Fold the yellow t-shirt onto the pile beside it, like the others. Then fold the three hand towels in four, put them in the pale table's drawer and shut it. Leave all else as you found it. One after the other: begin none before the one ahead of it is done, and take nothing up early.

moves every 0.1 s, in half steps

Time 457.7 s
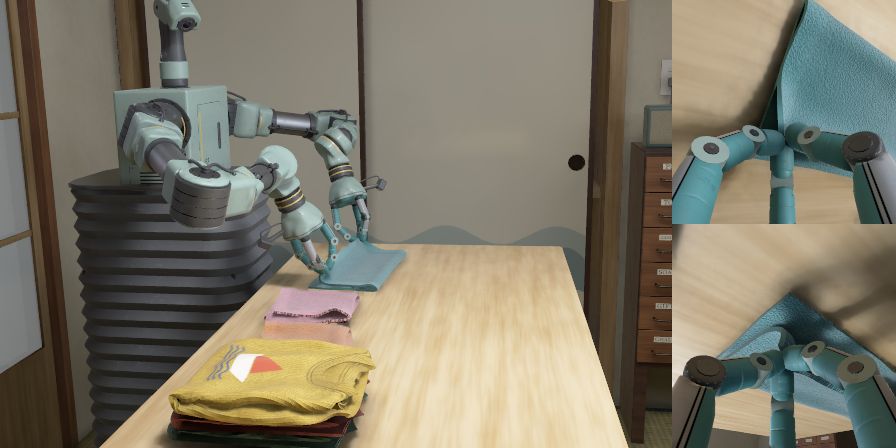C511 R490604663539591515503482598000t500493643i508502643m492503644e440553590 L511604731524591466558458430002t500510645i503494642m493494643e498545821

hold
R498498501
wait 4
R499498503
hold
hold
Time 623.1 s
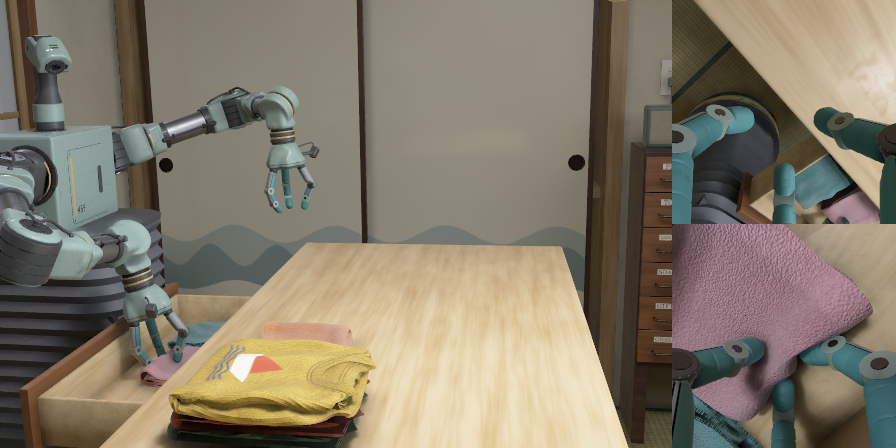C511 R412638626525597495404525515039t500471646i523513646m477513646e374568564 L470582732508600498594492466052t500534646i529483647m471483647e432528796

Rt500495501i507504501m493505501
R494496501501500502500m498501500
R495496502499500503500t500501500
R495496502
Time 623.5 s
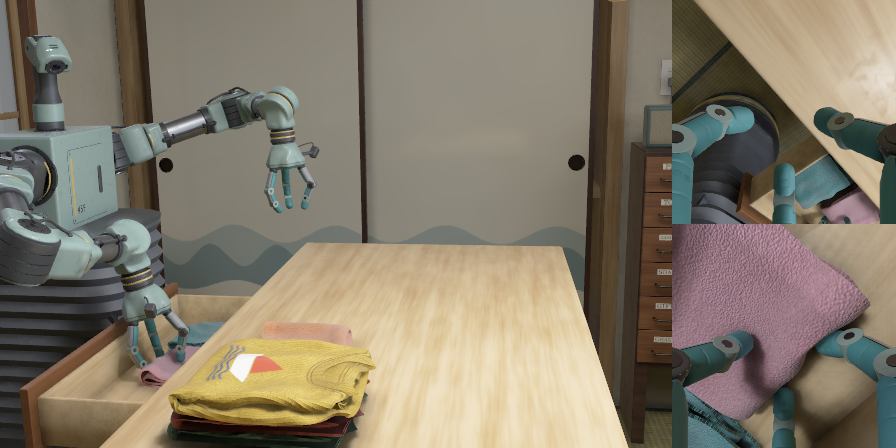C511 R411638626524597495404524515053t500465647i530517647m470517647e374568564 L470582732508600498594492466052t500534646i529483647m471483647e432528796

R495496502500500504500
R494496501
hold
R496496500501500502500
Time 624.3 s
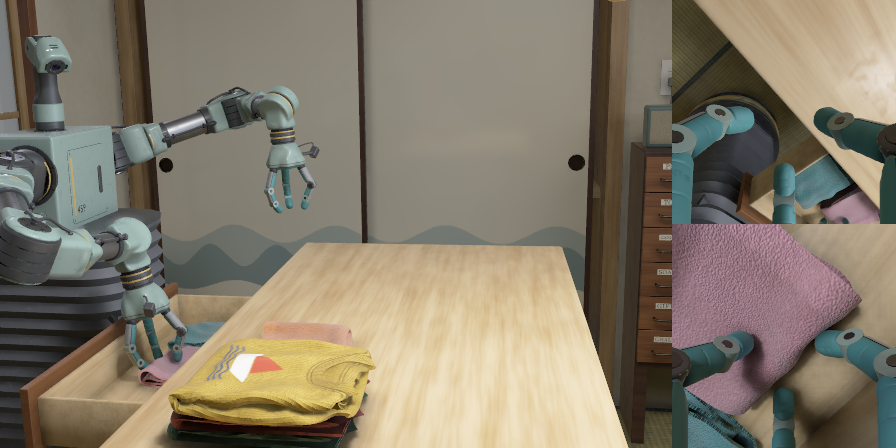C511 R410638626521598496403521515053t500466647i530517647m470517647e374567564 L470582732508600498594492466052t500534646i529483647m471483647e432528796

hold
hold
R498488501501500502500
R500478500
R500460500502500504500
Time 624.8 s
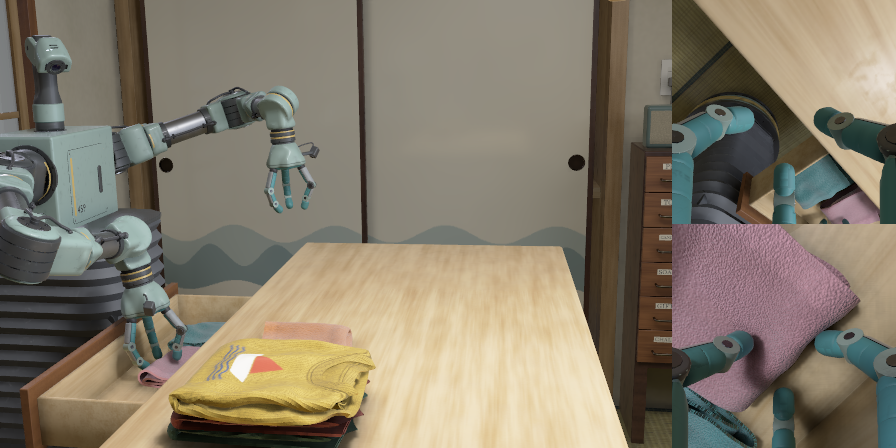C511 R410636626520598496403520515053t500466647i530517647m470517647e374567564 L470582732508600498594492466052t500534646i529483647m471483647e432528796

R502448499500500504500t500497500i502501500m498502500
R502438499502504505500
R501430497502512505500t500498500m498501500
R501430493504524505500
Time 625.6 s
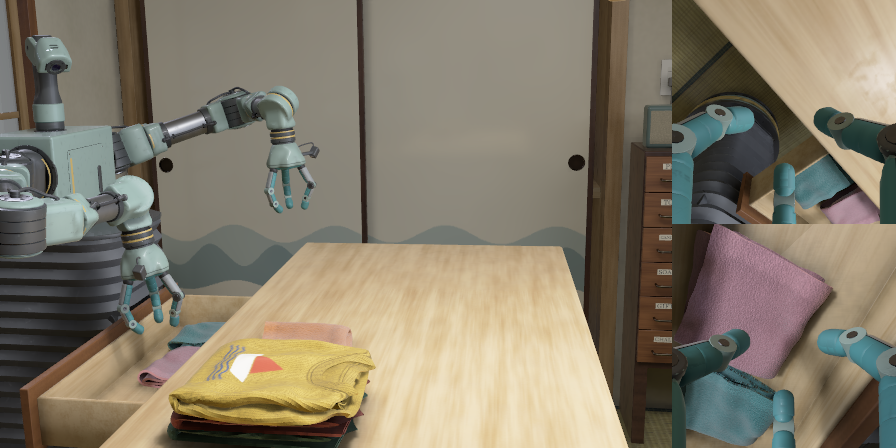C511 R410617623515599497409515538058t500463647i532518647m468518647e371556561 L470582732508600498594492466052t500534646i529483647m471483647e432528796

R498444461507546501500t500497500i502501500m498501500
R497450460507546501500
R499454459507546501500t500498500i502501500m498501500
R500460461505546502500
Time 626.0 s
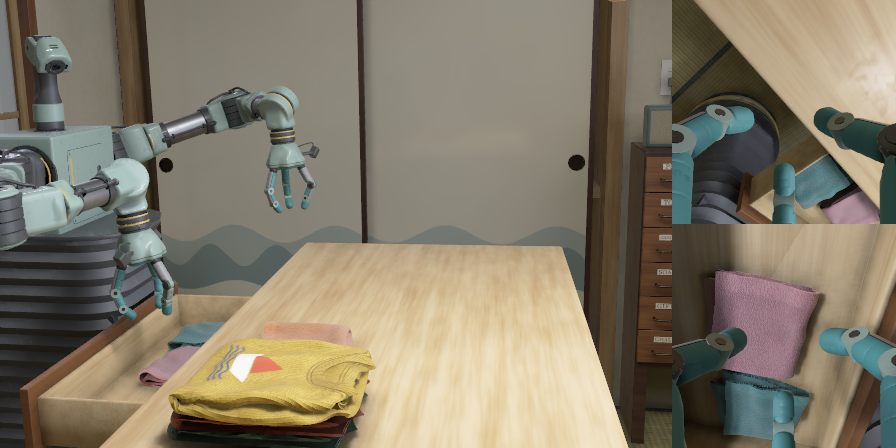C511 R410609617514599497420513559062t500461647i533519647m467519647e364553559 L470582732508600498594492466052t500534646i529483647m471483647e432528796

R502464460503546503500e476482491
R503466459501546502500e477482493
R506468455501546502500
R507472453501546502500
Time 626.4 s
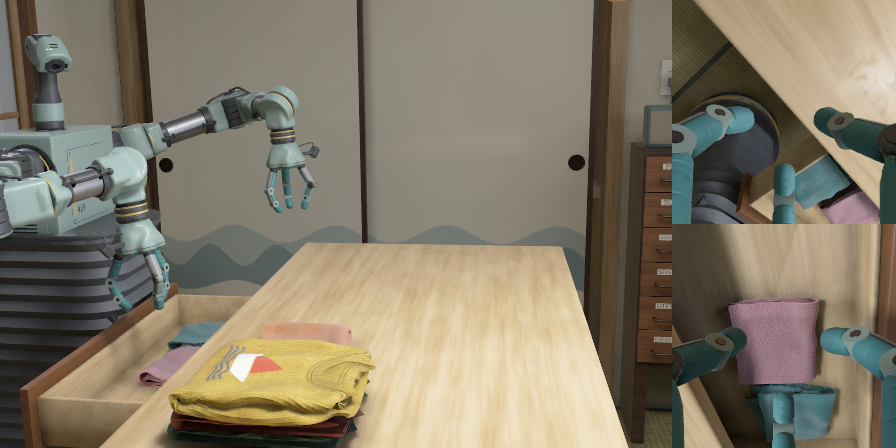C511 R411603609512599496441510580063t500460647i534520647m466519647e360550557 L470582732508600498594492466052t500534646i529483647m471483647e432528796

R507472453501544502500
R507472453501544502500
R508474455501542502500
R507478462503538501500
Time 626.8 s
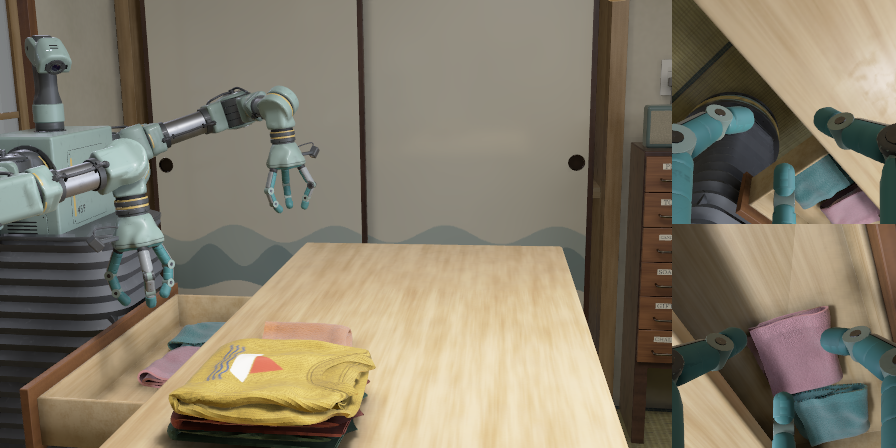C511 R412599601509599494463509592063t500460647i534520647m466519647e356549556 L470582732508600498594491466052t500534646i529483647m471483647e432528796

R507480466500532500500
R504484474500526500500
R503486481500518500500
R500492491500512500500
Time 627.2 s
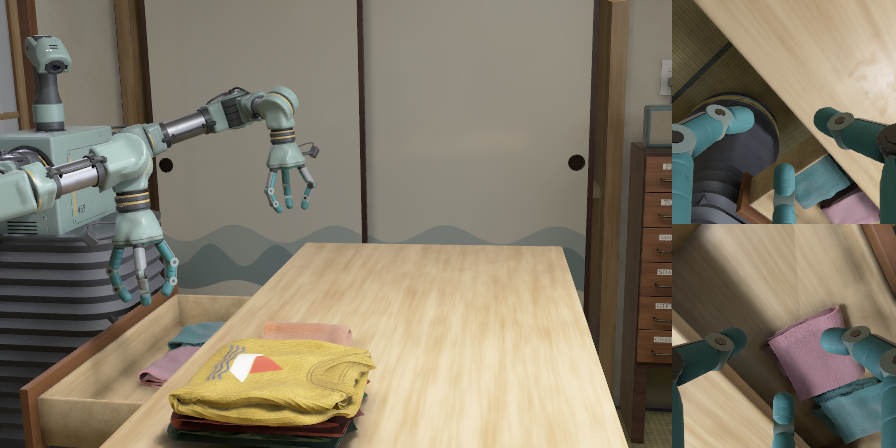C511 R413596596508599493479508597063t500460647i534520647m466519647e354548556 L470582732508600498594492466052t500534646i529483647m471483647e432528796

R498494496
hold
hold
hold
R507498501
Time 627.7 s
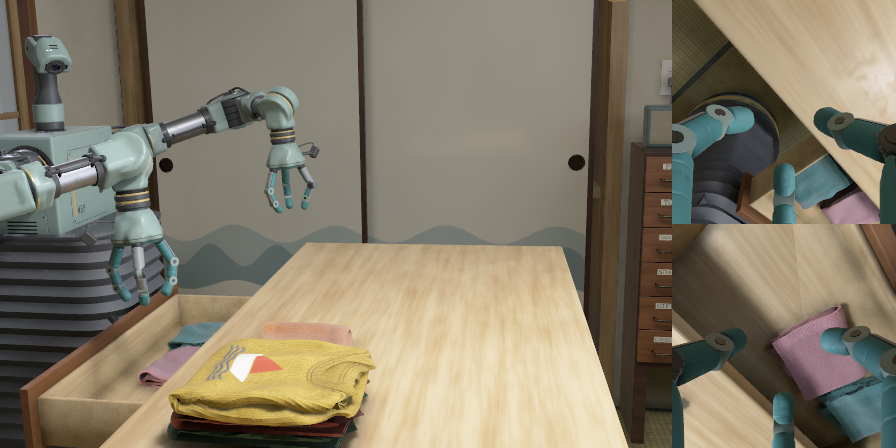C511 R413596595508599493481508598063t500460647i534520647m466519647e354548556 L470582732508600498594492466052t500534646i529483647m471483647e432528796

R513496501500502500500
R526496499
R534494498498504501500
R547494496498506501500
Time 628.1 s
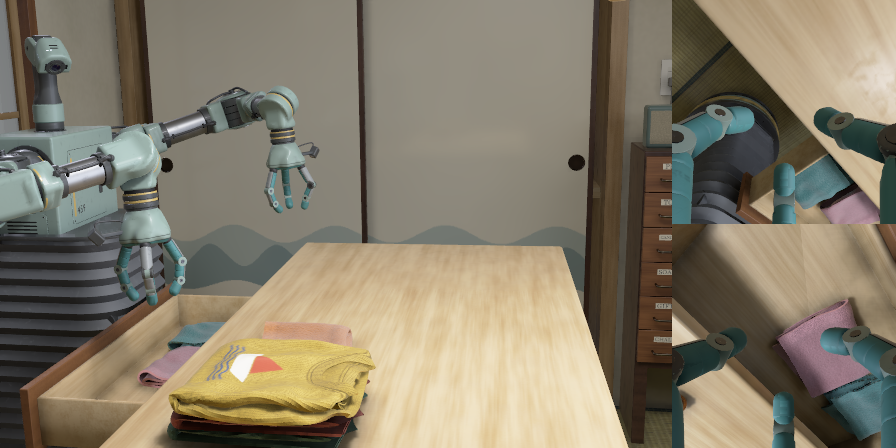C511 R418595595507599493483508598063t500460647i534520647m466519647e357548557 L470582732508600498594492466052t500534646i529483647m471483647e432528796

R556492497496508500500
R566492495497510499500
R570490495496510500500
R574490493497510499500
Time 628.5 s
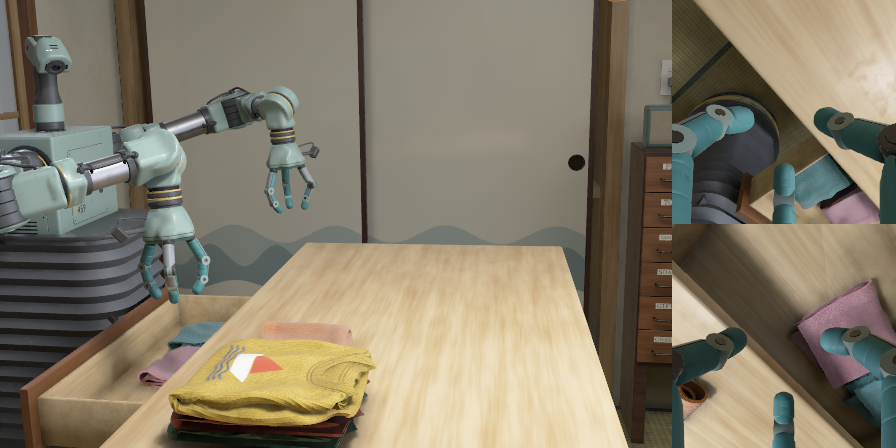C511 R427595593506599491487510599063t500460647i534520647m466519647e366547559 L470582732508600498594492466052t500534646i529483647m471483647e432528796

R576490494496510502500
R576492494496510500500
R576492494496510500500
R576494494497510499500
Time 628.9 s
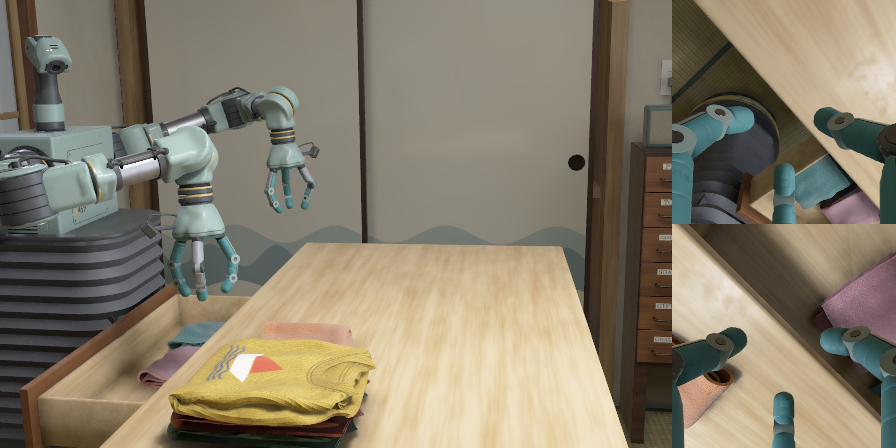C511 R440594592505599489493512599063t500460647i534520647m466519647e376546564 L470582732508600498594492466052t500534646i529483647m471483647e432528796

R575494492497508499500
R575496492496508500500
R576498494496508500500
R576500494496508502500
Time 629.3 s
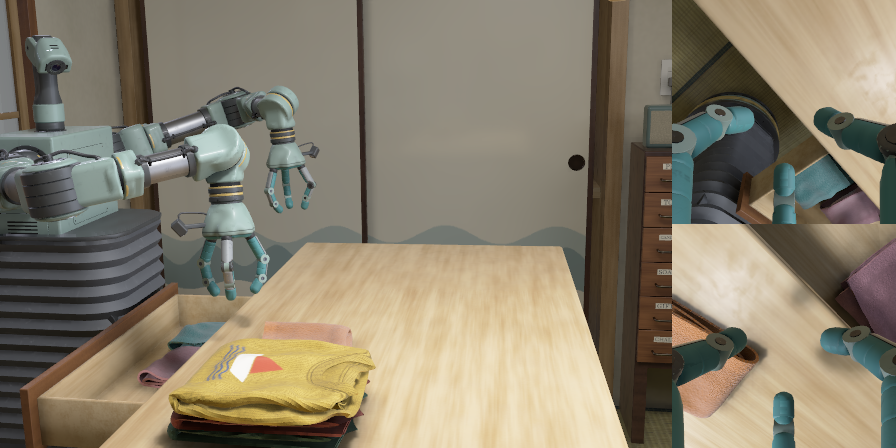C511 R454593590504599487498513599063t500460647i534520647m466519647e386544570 L470582732508600498594491466052t500534646i529483647m471483647e432528796

R578502493496508502500
R578504493496508502500
R578508493496508502500
R576510494496508502500
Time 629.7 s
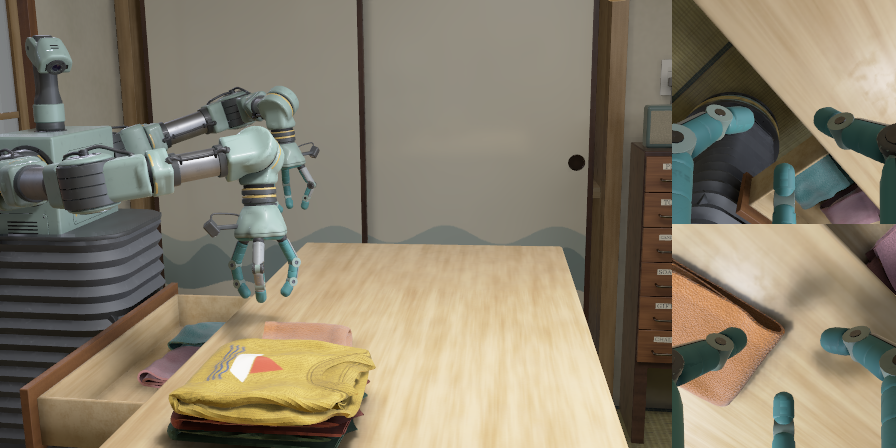C511 R468595589501599485503515599063t500460647i534520647m466519647e397543579 L470582732508600498594492466052t500534646i529483647m471483647e432528796

R574514493495506502500
R571516492494506501500
R568522491494506501500
R559530491496506500500
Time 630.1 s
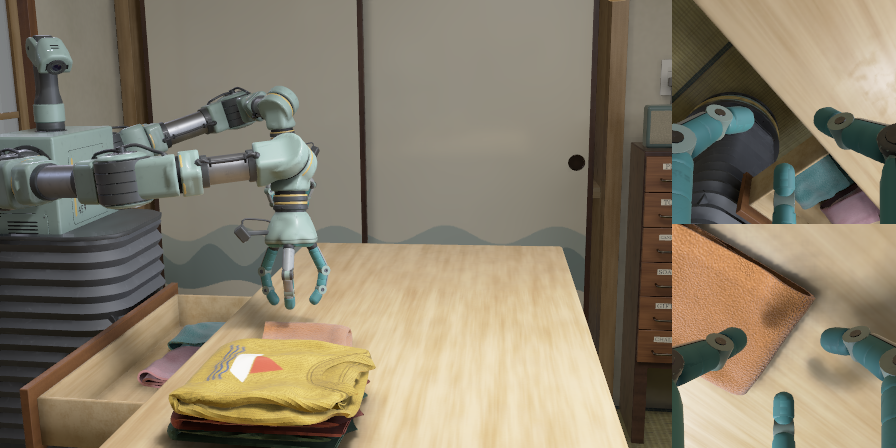C511 R480598587499598482506518598063t500460647i534520647m466519647e408544591 L470582732508600498594491466052t500534646i529483647m471483647e432528796

R547536492496506502500
R529540496
R513540499
R500534500
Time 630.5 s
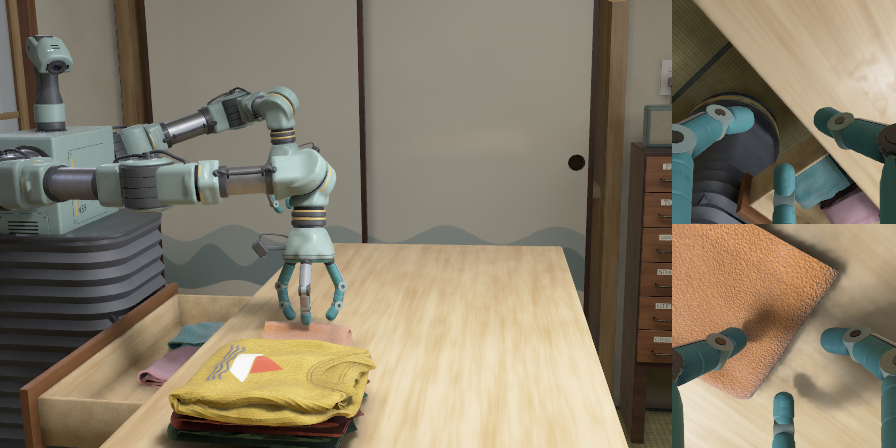C511 R485605586498598481508519598063t500460647i534520647m466519647e416548602 L470582732508600498594492466052t500534646i529483647m471483647e432528796

R496526500
hold
hold
hold
hold
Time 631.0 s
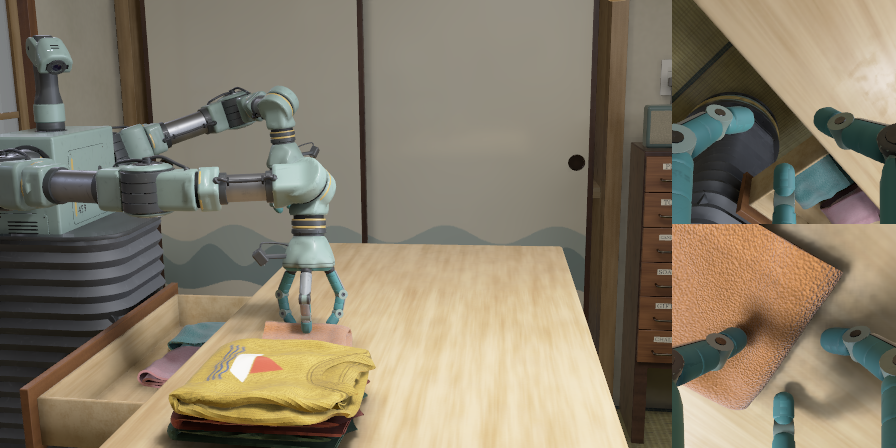C511 R485608586498598481508519598063t500460647i534520647m466519647e415550602 L470582732508600498594491466052t500534646i529483647m471483647e432528796

hold
R494498501
hold
R492498501
hold
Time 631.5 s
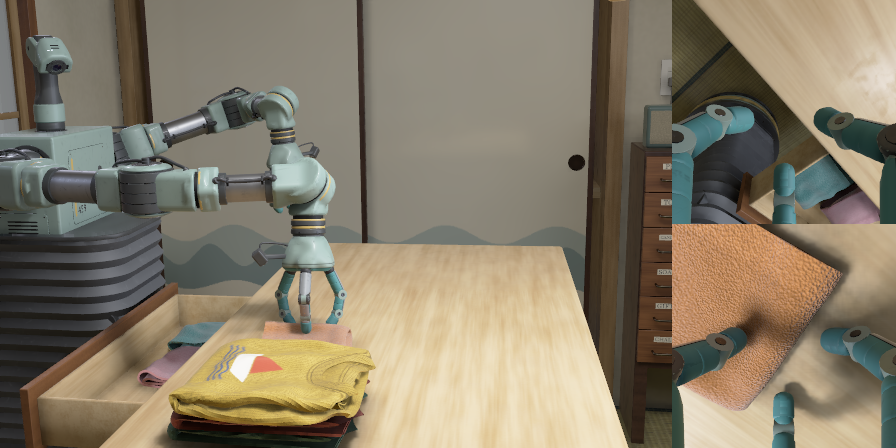C511 R485608586498598481508519598063t500460647i534520647m466519647e415550601 L470582732508600498594492466052t500534646i529483647m471483647e432528796

hold
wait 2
R496502500
R496504500499500498500
R496504500
